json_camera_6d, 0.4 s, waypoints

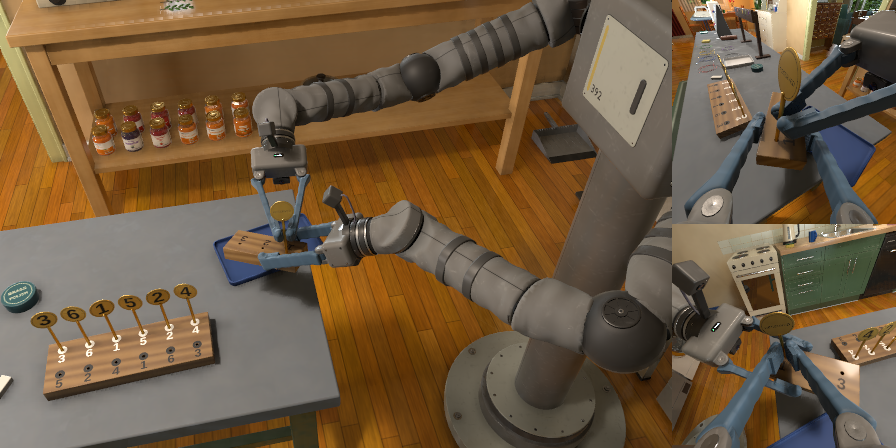R -89 15 998, 10 92 -37, -99 8 -6, 3. L -104 44 1025, -87 13 47, 34 -54 77, 59. Camera 1693, -2 -72 -69
{"right": {"position": [-0.089, 0.015, 0.998], "rotation": [0.028, -0.372, -0.928, -0.995, 0.082, -0.063], "gripper": 0.003}, "left": {"position": [-0.104, 0.044, 1.025], "rotation": [-0.353, -0.834, -0.423, 0.337, -0.536, 0.774], "gripper": 0.059}}

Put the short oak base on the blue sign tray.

{"right": {"position": [-0.089, 0.016, 0.999], "rotation": [0.029, -0.371, -0.928, -0.995, 0.081, -0.063], "gripper": 0.022}, "left": {"position": [-0.104, 0.044, 1.024], "rotation": [-0.352, -0.834, -0.424, 0.337, -0.535, 0.774], "gripper": 0.049}}
